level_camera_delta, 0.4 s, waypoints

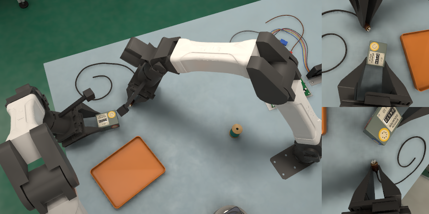R -77 874 399, -33 94 11, -85 -34 40, 17. L -167 866 326, 57 81 16, 27 0 -96, 44. Camera 1691, 1 92 40, 100 -1 0

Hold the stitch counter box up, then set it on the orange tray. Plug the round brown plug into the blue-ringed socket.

R510486502507504509490 L500483510508496505490
